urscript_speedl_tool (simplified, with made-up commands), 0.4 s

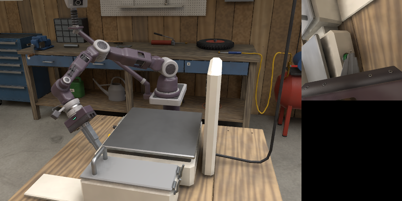R -202 513 866, 55 76 -36, -75 63 19, 0. Camera 570, -1 36 93, 100 2 0

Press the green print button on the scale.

speedl(in_tool([0.012, 0.019, -0.121, -0.16, 0.00, -0.03]), a=5)
rq_move(169)
